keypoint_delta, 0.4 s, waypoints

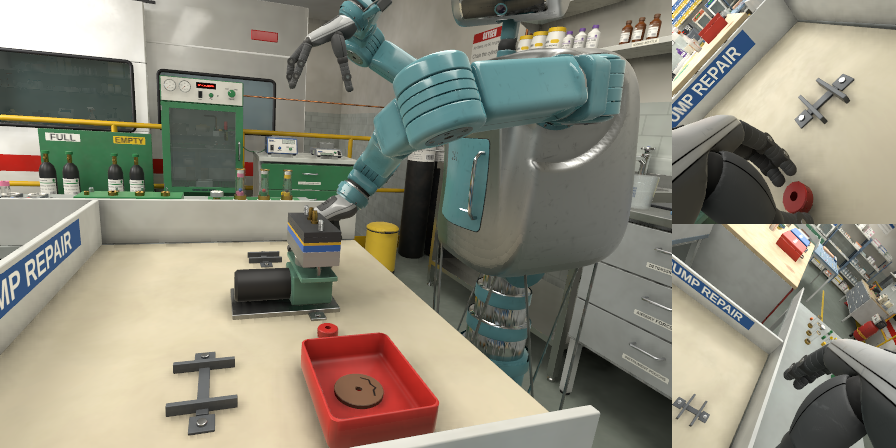R -36 -84 869, 0 100 0, -99 0 -12, 96, tips 15 -12 123, 21 106 124, 4 106 125. L -23 261 738, 0 100 0, 96 0 28, 37, tips 15 -21 124, 24 -73 126, 6 -73 125. Base. Camera 284, 2 24 97, 100 -6 0

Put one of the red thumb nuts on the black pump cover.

R500500500 L500505500492500498508500502t500495500i500505500m500505500 B500500500
